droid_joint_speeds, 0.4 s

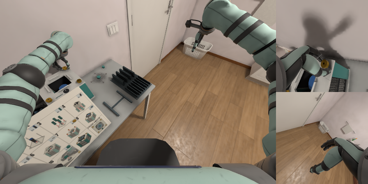R joints 79 59 -55 79 90 -108 99, 619 -322 326, -3 0 -100, 84 -54 -3, 69, tips 12 -2 104, 18 80 105, 3 80 105. L joints 73 45 -55 34 81 -119 143, 597 490 193, 0 0 -100, 22 -98 0, 34, tips 12 -16 104, 18 -62 105, 3 -63 105. Torso joints 308. Base. Head 0 52. Camera 102 0 622, 57 0 -82, 0 -100 0

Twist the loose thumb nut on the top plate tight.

[0.00, 0.00, 0.00, 0.00, 0.00, 0.00, 0.00, 0.15, 0.000, 0.000, 0.000, 0.000, 0.000, 0.000, 0.000, 0.000, 0.000, 0.00, 0.00, 0.00, 0.01, 0.00, 0.00, 0.00, 0.69, 0.001, -0.011, 0.000, 0.000, 0.013, 0.000, 0.003, 0.018, 0.000, 0.000, 0.000, 0.000, 0.000, 0.00, 0.00]
